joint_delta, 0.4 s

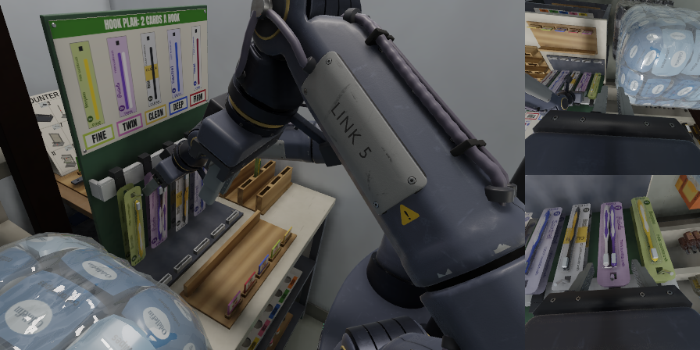R joints -67 65 -65 72 30 37 13, 632 65 268, 66 2 -75, 0 100 2, 69. L joints -50 -17 -13 90 -34 97 26, 327 251 485, 40 0 -92, 0 100 0, 17. Torso joints 457. Base. Camera 124 518 721, 39 -75 -54, -86 -50 8

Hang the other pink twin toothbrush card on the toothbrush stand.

R438467484569488494507500 L500500501500500500500500 B500500500
